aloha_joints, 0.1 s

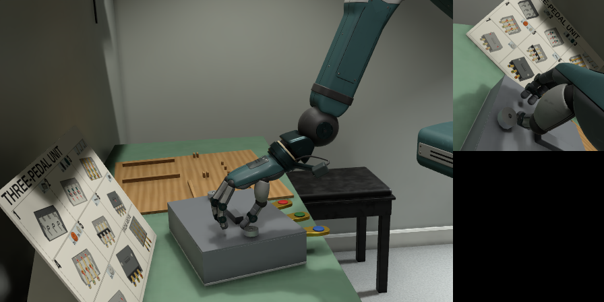R joints -82 41 115 -28 0, 130 590 876, 4 26 -96, 14 95 26, 24, tips 14 33 122, 24 72 125, 6 72 125. Torso joints 640. Base. Camera -714 862 1261, 92 -28 -27, -30 -95 -4
[-1.428, 0.714, 2.006, -0.492, 0.003, 0.25, 0.014, 0.033, 0.122, 0.024, 0.072, 0.125, 0.006, 0.072, 0.125, 0.640, 0.000, 0.000, 0.000]

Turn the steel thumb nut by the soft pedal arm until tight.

[-1.450, 0.697, 2.048, -0.509, 0.004, 0.37, 0.011, 0.021, 0.124, 0.024, 0.072, 0.125, 0.006, 0.072, 0.125, 0.640, 0.000, 0.000, 0.000]
